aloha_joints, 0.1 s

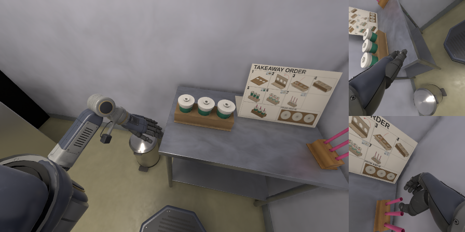R joints 64 86 -69 42 75 -64 -6, 583 -615 237, 0 0 -100, 95 -32 0, 38, tips 15 20 125, 21 73 126, 4 74 126, -12 74 122, -27 75 110. L joints 76 46 -77 109 67 -90 -56, 405 250 101, 11 22 -97, -25 95 19, 29, tips 56 -104 74, 27 -143 97, 5 -153 101, -18 -145 97, -40 -123 85. Torso joints 592. Base. Camera 109 16 649, 63 14 -77, 21 -98 0
[1.327, 0.810, -1.349, 1.899, 1.163, -1.567, -0.979, 0.31, 0.056, -0.104, 0.074, 0.027, -0.143, 0.097, 0.005, -0.153, 0.101, -0.018, -0.145, 0.097, -0.040, -0.123, 0.085, 1.118, 1.498, -1.202, 0.733, 1.314, -1.116, -0.112, 0.40, 0.015, 0.020, 0.125, 0.021, 0.073, 0.126, 0.004, 0.074, 0.126, -0.012, 0.074, 0.122, -0.027, 0.075, 0.110, 0.592, 0.000, 0.000, 0.000]

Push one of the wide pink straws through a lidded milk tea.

[1.326, 0.810, -1.349, 1.900, 1.163, -1.567, -0.979, 0.31, 0.056, -0.104, 0.074, 0.027, -0.143, 0.098, 0.005, -0.153, 0.102, -0.017, -0.145, 0.097, -0.040, -0.123, 0.085, 1.119, 1.497, -1.204, 0.736, 1.312, -1.115, -0.110, 0.40, 0.015, 0.019, 0.125, 0.021, 0.073, 0.125, 0.004, 0.074, 0.126, -0.012, 0.074, 0.122, -0.027, 0.075, 0.110, 0.592, 0.000, 0.000, 0.000]
